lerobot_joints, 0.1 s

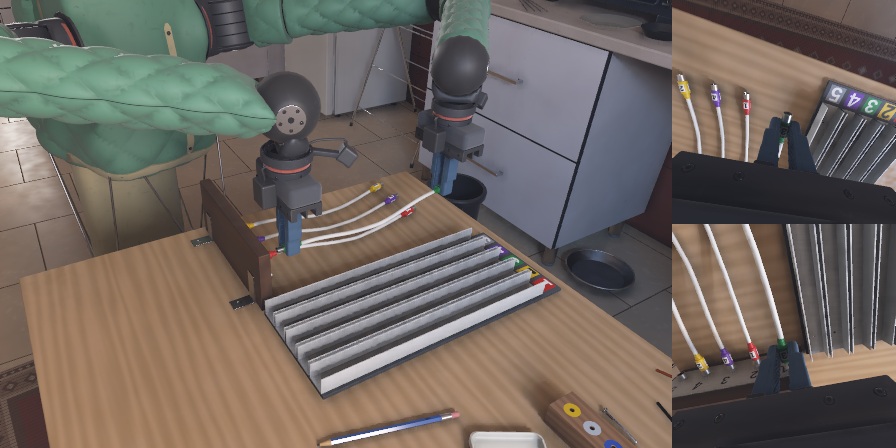R joints 115 37 -112 102 -73 79 -17, 775 -133 89, 0 0 -100, 97 -22 0, 11. L joints 104 40 -98 97 100 -89 -42, 818 171 91, 0 0 -100, 99 -14 0, 11. Torso joints 454. Camera 1296 -544 565, -60 58 -55, 69 73 2
{"right_j1.pos": 114.6, "right_j2.pos": 37.1, "right_j3.pos": -112.2, "right_j4.pos": 102.4, "right_j5.pos": -72.8, "right_j6.pos": 79.5, "right_j7.pos": -17.2, "right_grip.pos": 10, "left_j1.pos": 103.6, "left_j2.pos": 40.1, "left_j3.pos": -98.2, "left_j4.pos": 96.6, "left_j5.pos": 100.1, "left_j6.pos": -89.1, "left_j7.pos": -42.3, "left_grip.pos": 10, "t1.pos": 453.5}

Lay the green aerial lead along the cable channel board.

{"right_j1.pos": 114.0, "right_j2.pos": 36.3, "right_j3.pos": -112.7, "right_j4.pos": 98.1, "right_j5.pos": -72.4, "right_j6.pos": 79.8, "right_j7.pos": -20.7, "right_grip.pos": 0, "left_j1.pos": 102.9, "left_j2.pos": 36.7, "left_j3.pos": -98.1, "left_j4.pos": 90.6, "left_j5.pos": 99.9, "left_j6.pos": -89.0, "left_j7.pos": -46.1, "left_grip.pos": 0, "t1.pos": 453.2}
